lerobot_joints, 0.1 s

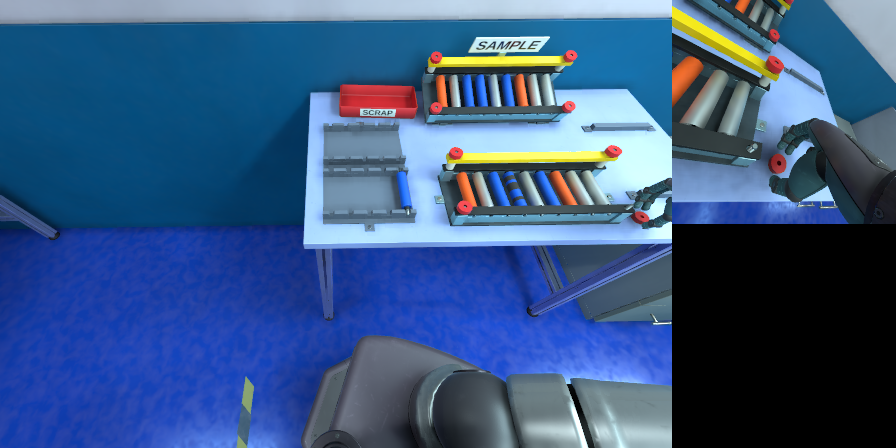R joints 72 59 62 71 -37 42 -21, 598 -350 19, 0 0 -100, 100 1 0, 40, tips 15 20 124, 24 74 126, 6 74 125, -10 39 65, -21 39 59. Torso joints 508. Base. Camera 7 175 574, 50 18 -85, 34 -94 0
{"j1.pos": 72.5, "j2.pos": 58.6, "j3.pos": 62.1, "j4.pos": 71.2, "j5.pos": -37.5, "j6.pos": 42.3, "j7.pos": -21.2, "grip.pos": 41, "thumb_x.pos": 14.5, "thumb_y.pos": 19.6, "thumb_z.pos": 124.4, "index_x.pos": 24.1, "index_y.pos": 74.3, "index_z.pos": 125.6, "middle_x.pos": 6.0, "middle_y.pos": 74.2, "middle_z.pos": 125.5, "ring_x.pos": -9.8, "ring_y.pos": 39.4, "ring_z.pos": 65.0, "little_x.pos": -21.4, "little_y.pos": 38.9, "little_z.pos": 59.2, "t1.pos": 508.5, "forward.pos": 0.0, "left.pos": 0.0, "turn_left.pos": 0.0}

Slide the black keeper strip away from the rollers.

{"j1.pos": 72.6, "j2.pos": 56.5, "j3.pos": 63.6, "j4.pos": 69.4, "j5.pos": -35.9, "j6.pos": 45.8, "j7.pos": -21.7, "grip.pos": 42, "thumb_x.pos": 14.6, "thumb_y.pos": 19.7, "thumb_z.pos": 124.4, "index_x.pos": 24.1, "index_y.pos": 74.4, "index_z.pos": 125.6, "middle_x.pos": 5.9, "middle_y.pos": 74.1, "middle_z.pos": 125.5, "ring_x.pos": -9.9, "ring_y.pos": 39.9, "ring_z.pos": 65.4, "little_x.pos": -20.7, "little_y.pos": 38.9, "little_z.pos": 58.9, "t1.pos": 508.5, "forward.pos": -0.1, "left.pos": 0.1, "turn_left.pos": 0.0}
